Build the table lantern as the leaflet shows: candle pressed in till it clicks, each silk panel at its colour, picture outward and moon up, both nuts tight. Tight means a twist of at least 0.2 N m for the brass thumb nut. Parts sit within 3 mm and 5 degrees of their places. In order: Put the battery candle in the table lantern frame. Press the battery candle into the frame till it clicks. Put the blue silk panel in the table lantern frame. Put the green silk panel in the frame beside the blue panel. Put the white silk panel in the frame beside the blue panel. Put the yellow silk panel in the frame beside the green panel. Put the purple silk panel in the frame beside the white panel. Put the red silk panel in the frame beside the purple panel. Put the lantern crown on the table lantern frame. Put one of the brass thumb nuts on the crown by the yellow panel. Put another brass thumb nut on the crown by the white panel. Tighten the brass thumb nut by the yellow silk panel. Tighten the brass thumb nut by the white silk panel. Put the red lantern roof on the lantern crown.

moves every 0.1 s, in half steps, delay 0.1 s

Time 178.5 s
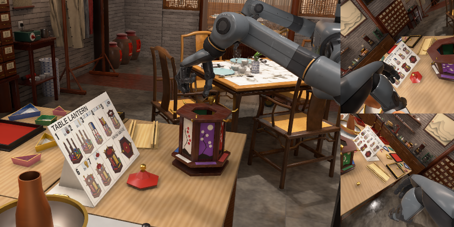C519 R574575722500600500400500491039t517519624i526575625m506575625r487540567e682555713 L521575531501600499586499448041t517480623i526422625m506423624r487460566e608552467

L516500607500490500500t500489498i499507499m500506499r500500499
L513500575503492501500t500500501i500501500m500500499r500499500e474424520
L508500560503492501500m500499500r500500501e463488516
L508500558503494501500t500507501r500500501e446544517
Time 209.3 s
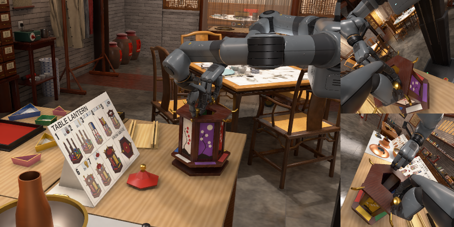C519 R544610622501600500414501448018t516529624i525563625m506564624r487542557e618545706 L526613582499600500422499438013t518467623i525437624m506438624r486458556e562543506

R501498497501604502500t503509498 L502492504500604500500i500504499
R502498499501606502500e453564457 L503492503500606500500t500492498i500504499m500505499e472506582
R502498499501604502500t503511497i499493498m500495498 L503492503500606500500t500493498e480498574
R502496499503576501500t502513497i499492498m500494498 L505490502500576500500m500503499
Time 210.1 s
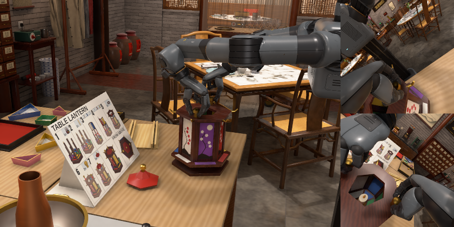C519 R544610622500600500407500536018t517529623i525563625m506564624r486542556e607563695 L525613582500600500403500524014t517468623i525438624m506438624r486458557e555545525

R502496499500496500500t501505499i500497499m500498499 L504492500500498500500t500499500i500501500
R502498499500492500500t499500500i500501500m500501500 L504494500500492500500t500499500i500500499m500500499r500500499
R504498500500462500500t500499500 L504496500500462500500t500500499i500499499m500499499
R504500500500424500500t500499500i500502500m500502500e549470548 L502496499500424500500t500500499i500498500m500499499
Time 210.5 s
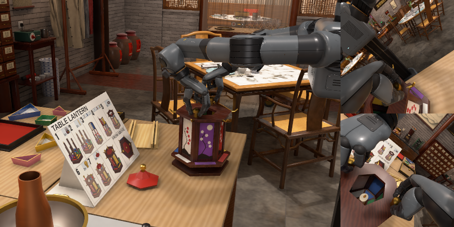C519 R544610622500600500403500524021t517527624i525565625m506565624r486542556e609562698 L526612582500600500401500511018t517471624i525436624m506437624r486458557e556545523

R504500500500400500500t500498500i500502500m500502500 L502496499500400500500t500501499i500498500m500498500
R504500500498394501500t500496500i500504500m500504500 L502498499500394500500t500502500i500496500m500497500
R503500501498396501500t500497500e535448531 L503500497500398500500t500504500i500495500m500495500r500501505e531480417
R503500501498402501500e507422512 L503500497500402500500t500505500r500502506
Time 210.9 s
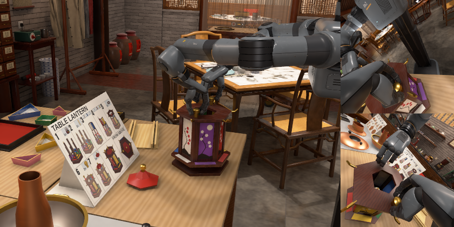C519 R544610622500600501413500452028t517524624i525569625m506569624r486542556e618552706 L526612582499600499419499441025t517473623i525432624m506433624r487458557e561543508

R501500502497410499500i500501500r500499504 L502500499502410499500t500503500i500499500r500502507
R498500505497420499500r500499505 L502502499502418499500r500501505
R497500503500424500500r500499505e472460481 L502502499500424500500r500500504e522490464
R499498503500426500500r500499506 L502502499500426500500e534468459
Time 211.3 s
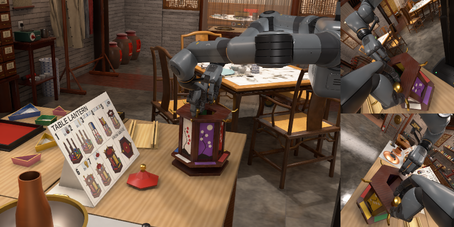C519 R544611622499600501457500410029t517524624i526570625m506570624r487541561e615540705 L526612582500600499469499405030t517476623i526430624m506430624r487460565e569538495

R501498502499426498500r500499505 L502500499501424502500
R502500499498424496500 L500500500501424502500
R502500499499426498500r500500502 L503502501500428500500e524470481
R500500500499430498500 L503500501500434500500
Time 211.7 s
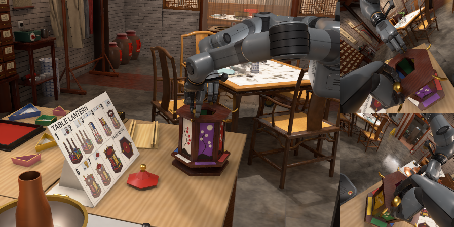C519 R544610622499600500510500400029t517524624i526570625m506570624r487540566e607545699 L526612582501600499524499403030t517476623i526431624m506430624r487460566e575531489

R500500500499434498500 L503500503501436502500e517516479
R500500500499430498500 L503502503501432502500e514550477
R499500498502422499500 L500502500500422500500e507566482
R499500498502414499500 L497500499500414500500
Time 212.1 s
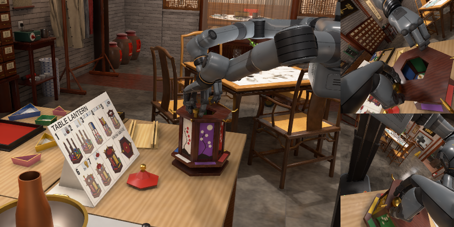C519 R544610622500600499559499419029t517524624i526570625m506570624r487540567e598548689 L526612583501600499568499427030t517476623i526431624m506430624r487460566e578539485

R497500499502404499500e447500423 L498500501499404503500
R498500501502404499500 L499500503499404503500
R498498501502438499500 L499500503499438503500
L501500502498476501500
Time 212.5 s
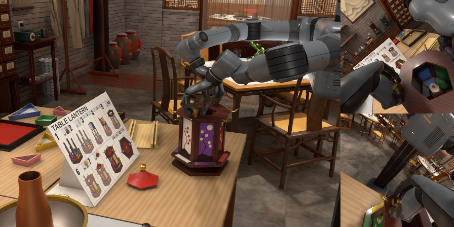C519 R544610622500600499595499467029t517524624i526570625m506570624r487540567e590549676 L526612583500600501598500479030t517476623i526431624m506430624r487460566e573547490

R503500501
hold
hold
hold
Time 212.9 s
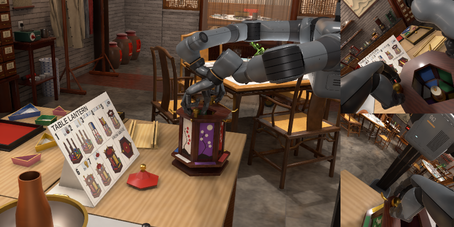C519 R544610622500600499595500469029t517524624i526570625m506570624r487540567e590549675 L526612583500600500598500482030t517476623i526431624m506430624r487460566e572547490

R500500500500504500500t500506500i499494500m500495500 L499500498500504500500t500496500i500503500m500505500
R500500500500508500500 L500500500500510500500
R501500502500510500500t500505500m500495500 L502500499500510500500t500496500i500503500m500505500
R502500499500516500500t500503499i500498499m500500499 L503500501500516500500t500501500i500503500m500503500
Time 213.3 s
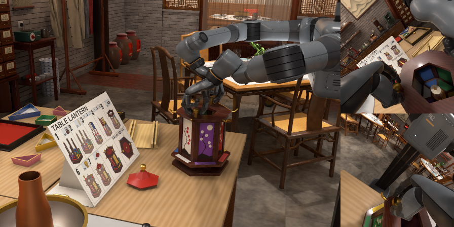C519 R544610622500600500593500464021t516528624i525565625m506565625r487540567e590549676 L526612583500600500597500477023t517473623i525433624m506435625r487460566e573547489

R502500499500548500500t501511497i500494498m500497498r500500498 L503500501500550500500i500503500
R503500501500582500500t502518494i499491497m500494497r500500497e539492564 L502500499500584500500t500493499m500503499
R503500501500594500500t503522493i499489497m500492497r500500497 L501498497502592499500t502477494i499508498m500510496r500500498
R504500500500590500500t504523492i499488496m500491497r500500497 L502496499502588499500t504465486i499515495m500516493r500500497e509450496
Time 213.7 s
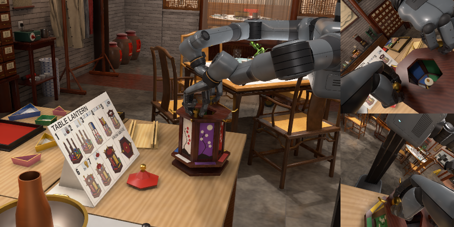C519 R544610622500600500564500424018t516530623i525564625m506564623r487540564e596548687 L526613583501600499574499433015t517469623i525437624m506439624r487460566e578542485

R504498498498580501500t504524492i499487496m500489497r500500497 L500496500502582499500t503470487m500514493r500500497e495438513
R502498499498574501500t504523492m500490497r500500497 L496492502503574501500t502478491m500512495r500500497
R503498501498570501500t504522493i499488497m500492497r500500497 L496492502503568501500t501484494i499508497m500509496r500500497
R503500501500570500500t504519494i499490497m500493497 L496492502502570499500t500490497i500505499m500506498r500500497
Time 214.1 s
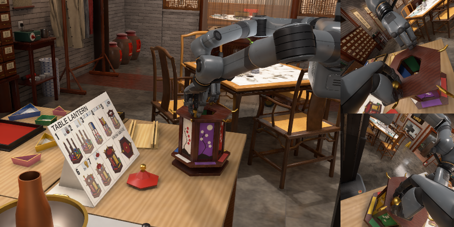C519 R544610622500600500513500401017t516529623i525563625m506563624r487541560e606545698 L526613582500600499527499404009t518465622i525438624m506441623r487460562e576533488

R502500499501574502500t504516495i499491497m500494497r500501497e540460531 L499492503502576499500t499495498i500503499m500503499r500500497
R502500499501578502500t503512497i499493498m500496498e537446525 L499490503502580499500t498499500i500501500m500501500
R503500501500576500500t503511497i499494498m500497499 L502490504502578499500t498500500i500501500r500499498
R503500501500572500500r500501499 L502492504502574499500t498501500i500501500m500501500
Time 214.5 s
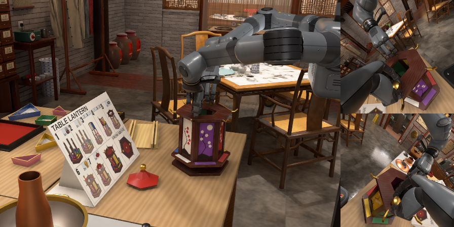C519 R544610622500600500458500409018t517529623i525564625m506564624r487541557e614537703 L526613582500600499471499404013t517468623i525436624m506440624r487459558e569538494

R504500498501570502500t502512497i499493498m500496499e525524517 L502492504502574499500i500501500m500500499r500499501e466522547
R506500498501578502500t502514496i499491497m500494498r500501499e526580519 L501494502500580500500t499500500m500500499r500500502e463516560
R504498498499588503500t502515496e517604510 L501494502500588500500t500501500i500500499r500500503
R502498499501598502500t503515496 L501494502500596500500t500499500i500501499m500501500r500501503
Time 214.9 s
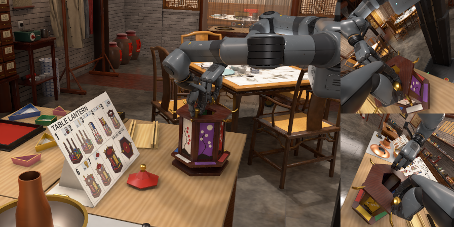C519 R544610622501600500416500446018t516530623i525564625m506564624r486543556e619548707 L525613582500600500423500437017t516470623i525435625m506438624r487459560e561542506

R501498497501604502500 L502496499500602500500t500498499i500503499m500502499
R499498498501606502500 L501496497500604500500t501493498i500505499m500504498r500499500e473506579
R499498498503606501500 L501498497498604501500t501488497i499507498m500506497r500499498
R500496500503578501500 L501496497498578501500t501491498i500505499m500505498r500500497
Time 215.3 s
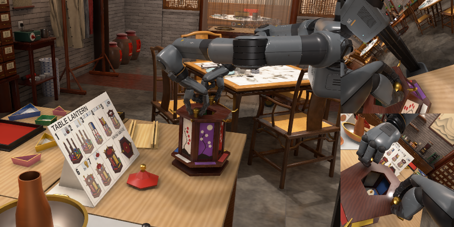C519 R544611622500600499402500521018t517530623i525564625m506564624r486543556e610560699 L526613583500600501400500508016t516470623i525436624m506439624r487458561e556545523

R500496500503536501500 L501496497498536501500r500500497
Lt501490498i500505499m500506498
Li500506498r500499498
Rt502514496 L502500499500500500500
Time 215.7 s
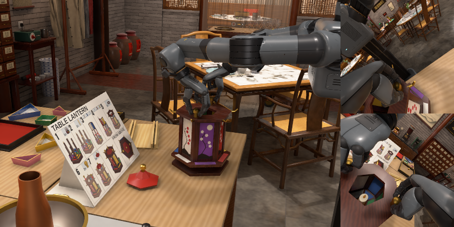C519 R544611622500600500407500536018t517529623i525564625m506564624r486543556e607562696 L526612583500600500403500524016t516470623i525437624m506439625r487458558e555546525

Li500505499r500499499
Lt502490497
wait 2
L502498499
hold
L502498499
hold
Rt502509498i500495499m500496499 Lt502494499i500503499m500503499
R502496499500496500500t500502500i500499500m500499500 L501496497500494500500t500499500i500501500m500501500
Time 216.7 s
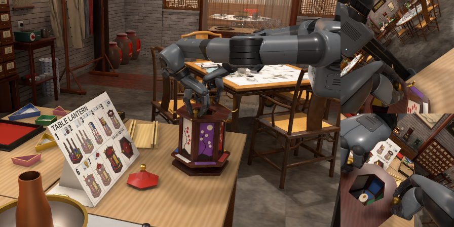C519 R544611622500600500407500536018t517529623i525564625m506564624r486543556e607562696 L526613583500600500403500524014t516469623i525437624m506440624r486457557e555546525

R502498499500480500500t500499500i500501500m500501500 L501494497500478500500t500501500i500499500m500499500
R502500499500442500500t500499500i500501500m500502500 L501496497500442500500t500501500i500498500m500499500
R504500498500410500500t500499500i500502500m500502500 L503496497500408500500t500502500i500498500m500498500e514492437
R504500500500396500500t500498500i500503500m500503500e553454547 L504496498500394500500t500502500i500498500m500498499
